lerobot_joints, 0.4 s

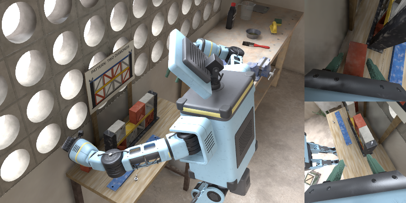R joints 79 75 -53 118 -68 77 -38, 399 -277 315, 11 56 -82, 98 -18 0, 68. L joints 82 44 -84 56 -65 67 -81, 578 320 88, 8 -53 -84, -99 -14 0, 71. Torso joints 494. Base. Camera -373 1205 1453, 41 -67 -62, -85 -53 1
{"right_j1.pos": 79.0, "right_j2.pos": 74.7, "right_j3.pos": -53.1, "right_j4.pos": 117.6, "right_j5.pos": -67.9, "right_j6.pos": 76.8, "right_j7.pos": -38.4, "right_grip.pos": 62, "left_j1.pos": 82.4, "left_j2.pos": 44.4, "left_j3.pos": -83.5, "left_j4.pos": 56.4, "left_j5.pos": -64.6, "left_j6.pos": 66.6, "left_j7.pos": -81.2, "left_grip.pos": 64, "t1.pos": 493.9, "forward.pos": 0.0, "left.pos": 0.0, "turn_left.pos": 0.0}

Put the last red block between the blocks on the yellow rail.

{"right_j1.pos": 79.0, "right_j2.pos": 74.7, "right_j3.pos": -53.2, "right_j4.pos": 117.6, "right_j5.pos": -67.9, "right_j6.pos": 76.8, "right_j7.pos": -38.4, "right_grip.pos": 62, "left_j1.pos": 81.5, "left_j2.pos": 43.2, "left_j3.pos": -83.5, "left_j4.pos": 55.3, "left_j5.pos": -64.7, "left_j6.pos": 65.6, "left_j7.pos": -81.6, "left_grip.pos": 64, "t1.pos": 493.9, "forward.pos": 0.1, "left.pos": -0.2, "turn_left.pos": 0.0}
